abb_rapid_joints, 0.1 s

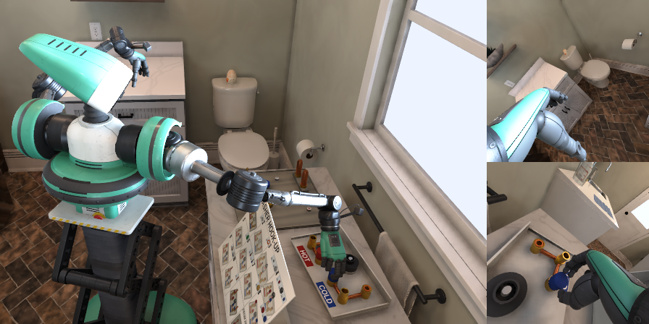R joints 94 117 -117 73 64 -83 123, 12 -778 882, -1 1 -100, -93 -36 0, 33, tips 15 23 124, 23 71 125, 7 70 126, -10 40 66, -21 39 60. L joints 94 31 -55 104 62 -109 58, 490 82 1237, 0 0 -100, -100 0 0, 96, tips 15 12 123, 21 -106 124, 4 -106 125, -13 -107 122, -28 -104 102. Torso joints 308. Base. Camera -917 -646 1884, 81 16 -56, 22 -97 4
T_ROB_R: MoveAbsJ [94.2,117.2,-117.2,73.0,64.1,-82.7,122.6], vmax, fine, tool0;
T_ROB_R: g_MoveTo 32.6;
T_ROB_R: Set_thumb [14.8,22.7,124.4];
T_ROB_R: Set_index [23.3,70.8,125.5];
T_ROB_R: Set_middle [6.7,69.8,125.6];
T_ROB_R: Set_ring [-9.7,39.9,66.0];
T_ROB_R: Set_little [-21.0,38.6,59.9];
T_ROB_L: MoveAbsJ [93.7,31.5,-55.3,104.1,61.9,-108.5,58.5], vmax, fine, tool0;
T_ROB_L: g_MoveTo 96.0;
T_ROB_L: Set_thumb [15.1,12.0,123.1];
T_ROB_L: Set_index [21.1,-105.7,124.2];
T_ROB_L: Set_middle [4.0,-106.2,125.3];
T_ROB_L: Set_ring [-12.5,-106.9,121.6];
T_ROB_L: Set_little [-28.1,-104.4,102.2];
Set_torso [308.2];
Set_base [0.0,0.0,0.0];

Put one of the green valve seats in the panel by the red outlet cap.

T_ROB_R: MoveAbsJ [90.1,121.8,-110.2,87.6,60.3,-86.6,123.9], vmax, fine, tool0;
T_ROB_R: g_MoveTo 24.3;
T_ROB_R: Set_thumb [15.8,30.1,122.9];
T_ROB_R: Set_index [23.4,66.7,124.9];
T_ROB_R: Set_middle [6.2,66.4,124.1];
T_ROB_R: Set_ring [-9.8,40.5,65.4];
T_ROB_R: Set_little [-21.1,39.1,59.2];
T_ROB_L: MoveAbsJ [93.7,31.5,-55.3,104.1,61.9,-108.4,58.4], vmax, fine, tool0;
